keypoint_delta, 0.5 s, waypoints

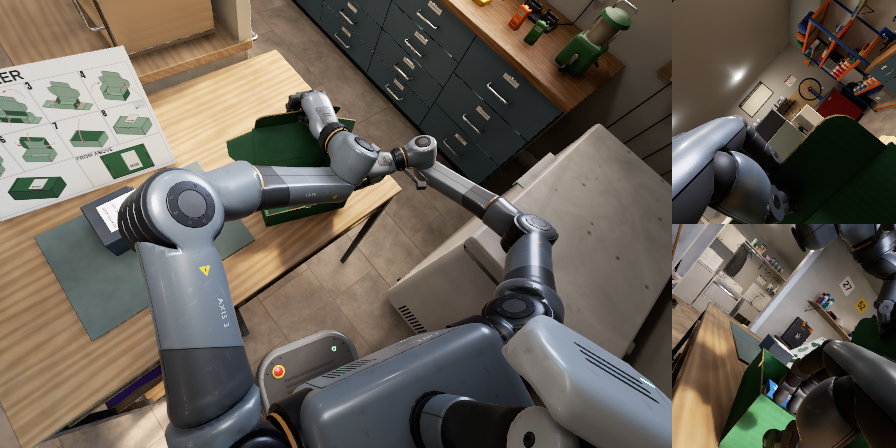R 198 768 478, -54 83 -15, -79 -56 -25, 27, tips 17 25 123, 25 68 124, 6 69 124, -14 68 121. L 35 580 542, -44 77 46, 28 61 -74, 0, tips 16 -38 123, 24 -51 125, 6 -53 124, -13 -55 122. Base. Camera 1645, 18 89 41, 98 -20 0

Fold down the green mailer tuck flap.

R496510499502499498508505500t500500500i500501500m500498501r500501500 L513553451480428573484408563t507462479i498523488m500508496r501508497
